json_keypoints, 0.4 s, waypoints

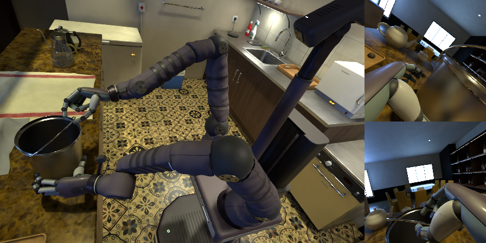R 664 -178 1213, 62 56 -54, 78 -48 41, 9, tips 15 23 139, 15 61 141, 7 35 80, -9 32 70, -22 32 62. L 707 -87 1068, 41 -86 -31, -90 -44 0, 114, tips 15 34 133, 21 -112 138, 4 -119 135, -12 -112 134, -29 -114 117. Camera 525 395 1690, -33 -70 -64, -94 28 18
{"right": {"points": [589.0, -245.3, 1277.7, 652.5, -170.6, 1206.9, 675.3, -184.5, 1218.8], "thumb": [14.9, 23.4, 139.5], "index": [15.5, 60.6, 141.0], "middle": [6.7, 34.9, 80.0], "ring": [-8.9, 32.3, 70.0], "little": [-22.0, 31.6, 62.5]}, "left": {"points": [657.0, 16.0, 1105.2, 646.1, -115.8, 1067.9, 766.9, -57.4, 1067.7], "thumb": [15.2, 33.5, 132.7], "index": [21.1, -112.5, 138.3], "middle": [4.1, -118.6, 134.8], "ring": [-12.1, -112.3, 134.0], "little": [-28.6, -113.5, 116.7]}}

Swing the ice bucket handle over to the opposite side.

{"right": {"points": [588.6, -244.1, 1277.6, 652.3, -170.1, 1206.5, 674.6, -183.5, 1218.4], "thumb": [15.6, 24.2, 139.3], "index": [15.4, 60.3, 141.0], "middle": [6.6, 34.9, 80.3], "ring": [-8.9, 32.2, 70.1], "little": [-22.1, 31.8, 62.6]}, "left": {"points": [659.1, 11.9, 1106.4, 647.4, -119.5, 1067.6, 768.6, -61.9, 1067.8], "thumb": [15.3, 40.2, 127.0], "index": [21.1, -123.8, 131.2], "middle": [4.1, -124.4, 130.8], "ring": [-12.1, -124.7, 126.6], "little": [-29.7, -123.9, 109.0]}}
